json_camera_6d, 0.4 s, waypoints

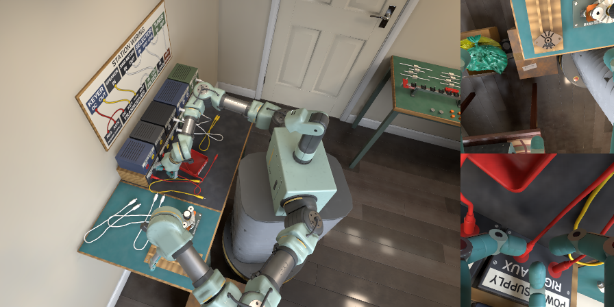R -315 76 1318, -49 37 79, -28 79 -54, 25, tips 0 -21 133, 19 11 133, -17 10 133. L -166 305 846, -5 56 83, -6 -83 55, 142, tips 0 82 147, 71 -41 147, -71 -41 147. Base. Camera 1190, 5 -56 -83
{"right": {"position": [-0.315, 0.076, 1.318], "rotation": [0.826, 0.487, 0.282, -0.282, 0.792, -0.542], "gripper": 0.025, "thumb": [0.000, -0.021, 0.133], "index": [0.019, 0.011, 0.133], "middle": [-0.017, 0.010, 0.133]}, "left": {"position": [-0.166, 0.305, 0.846], "rotation": [-0.997, 0.024, -0.077, -0.063, -0.831, 0.553], "gripper": 0.142, "thumb": [0.000, 0.082, 0.147], "index": [0.071, -0.041, 0.147], "middle": [-0.071, -0.041, 0.147]}, "base": [0.000, 0.000, 0.000]}

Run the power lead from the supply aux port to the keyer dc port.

{"right": {"position": [-0.263, 0.059, 1.286], "rotation": [0.947, 0.194, 0.257, -0.044, 0.869, -0.493], "gripper": 0.024, "thumb": [0.000, -0.020, 0.133], "index": [0.018, 0.011, 0.133], "middle": [-0.018, 0.010, 0.133]}, "left": {"position": [-0.166, 0.306, 0.847], "rotation": [-0.997, 0.023, -0.077, -0.062, -0.830, 0.554], "gripper": 0.142, "thumb": [0.000, 0.082, 0.147], "index": [0.071, -0.041, 0.147], "middle": [-0.071, -0.041, 0.147]}, "base": [0.000, 0.000, 0.000]}
